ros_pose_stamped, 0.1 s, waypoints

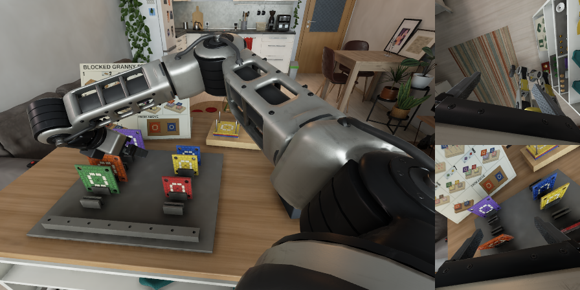R 554 -277 147, 36 -61 -71, -93 -31 -21, 110. L 290 330 241, 0 0 -100, 0 -100 0, 110. Base. Head -53 34. Camera 93 -71 447, 49 -66 -56, -80 -60 0
right_pose: {position: {x: 0.5538, y: -0.2772, z: 0.1473}, orientation: {x: 0.725, y: -0.572, z: 0.358, w: 0.138}}
right_gripper: {position: 0.1100}
left_pose: {position: {x: 0.2901, y: 0.3298, z: 0.2407}, orientation: {x: -1.000, y: 0.000, z: -0.001, w: 0.001}}
left_gripper: {position: 0.1100}
base: {forward: 0.0000, left: 0.0000, turn_left: 0.000}
head: {pan: -0.932, tilt: 0.596}

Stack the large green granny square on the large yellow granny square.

right_pose: {position: {x: 0.5910, y: -0.1998, z: 0.1333}, orientation: {x: 0.807, y: -0.451, z: 0.333, w: 0.186}}
left_pose: {position: {x: 0.2894, y: 0.3293, z: 0.2398}, orientation: {x: -1.000, y: 0.000, z: 0.000, w: 0.000}}
base: {forward: 0.0000, left: 0.0000, turn_left: 0.001}
head: {pan: -0.930, tilt: 0.595}
